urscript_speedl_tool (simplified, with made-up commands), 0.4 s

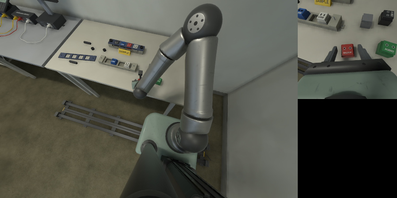R -60 638 396, -6 67 74, 100 0 8, 66. Base. Camera 688, 0 93 36, 100 0 0

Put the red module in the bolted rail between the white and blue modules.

speedl(in_tool([-0.019, 0.001, 0.029, 0.00, 0.00, 0.00]), a=5)
rq_move(102)
set_base([0.000, 0.000, 0.000])
